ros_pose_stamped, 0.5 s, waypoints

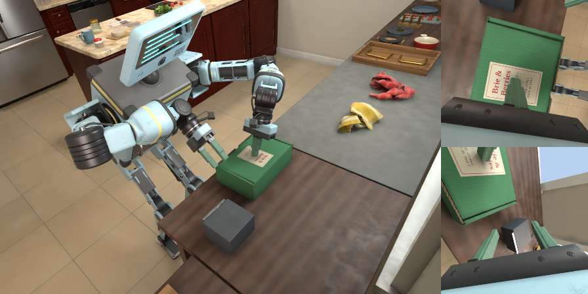R 516 -61 161, 76 2 -65, 65 2 76, 70. L 547 95 97, 2 -38 -92, -100 -2 -2, 0. Base. Camera 1038 -546 803, -56 53 -64, 75 66 -10
right_pose: {position: {x: 0.5164, y: -0.0608, z: 0.1609}, orientation: {x: 0.632, y: 0.653, z: 0.298, w: 0.292}}
right_gripper: {position: 0.0696}
left_pose: {position: {x: 0.5468, y: 0.0954, z: 0.0971}, orientation: {x: 0.698, y: -0.689, z: 0.143, w: 0.130}}
left_gripper: {position: 0.0000}
base: {forward: 0.0000, left: 0.0000, turn_left: 0.000}

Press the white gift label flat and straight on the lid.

right_pose: {position: {x: 0.5169, y: -0.0608, z: 0.1610}, orientation: {x: 0.632, y: 0.653, z: 0.298, w: 0.292}}
left_pose: {position: {x: 0.5701, y: 0.0966, z: 0.0964}, orientation: {x: 0.699, y: -0.689, z: 0.140, w: 0.130}}
base: {forward: 0.0000, left: -0.0001, turn_left: 0.000}
